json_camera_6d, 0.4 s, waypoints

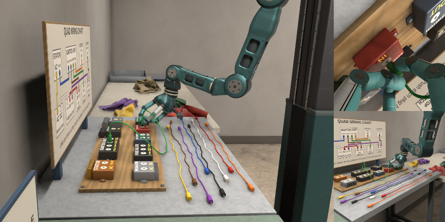R -92 47 1347, -71 69 -17, -51 -66 -55, 18, tips 0 15 131, 16 9 152, -16 9 152. Base. Camera 1310, 3 -97 -24
{"arm": {"position": [-0.092, 0.047, 1.347], "rotation": [0.493, 0.303, -0.816, -0.509, -0.660, -0.553], "gripper": 0.018, "thumb": [0.000, 0.015, 0.131], "index": [0.016, 0.009, 0.152], "middle": [-0.016, 0.009, 0.152]}, "base": [0.000, 0.000, 0.000]}

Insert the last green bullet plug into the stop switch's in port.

{"arm": {"position": [-0.091, 0.039, 1.344], "rotation": [0.495, 0.281, -0.822, -0.525, -0.658, -0.540], "gripper": 0.017, "thumb": [0.000, 0.014, 0.132], "index": [0.016, 0.009, 0.152], "middle": [-0.016, 0.009, 0.152]}, "base": [0.000, 0.000, 0.000]}
